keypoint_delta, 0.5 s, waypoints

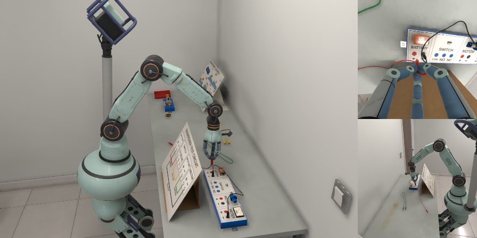R 127 925 1331, -5 99 -16, -26 -17 -95, 0, tips 0 -8 147, 8 4 147, -7 4 147. Base. Camera 1054, -2 47 88, 100 4 0

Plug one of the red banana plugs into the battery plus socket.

R499518500501499495503500503t500506496i492496495m508496495 B500501500
